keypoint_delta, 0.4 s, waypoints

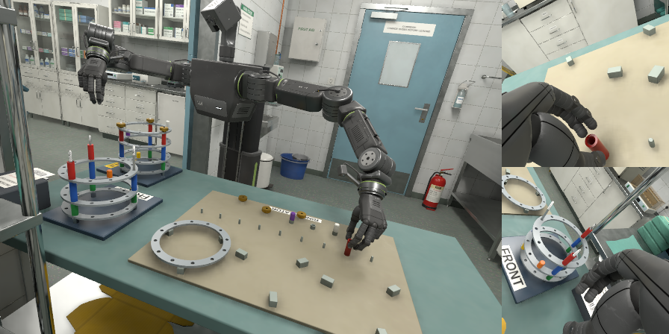R -439 141 859, 0 100 0, 19 0 -98, 30, tips 12 18 105, 20 61 105, 6 60 105, -8 34 55, -18 33 50. L 287 351 574, -26 97 0, -2 0 100, 23, tips 12 -22 104, 20 -57 106, 5 -57 105, -8 -33 55, -18 -33 50. Base. Camera 400, 4 33 94, 99 -13 0

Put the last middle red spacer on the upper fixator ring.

R500500500499500505501500496t500501500i499500500r500500500l500500500 L500505501500500504500500495t500500500i500500500m500500500r500500500l500500500 B500500500
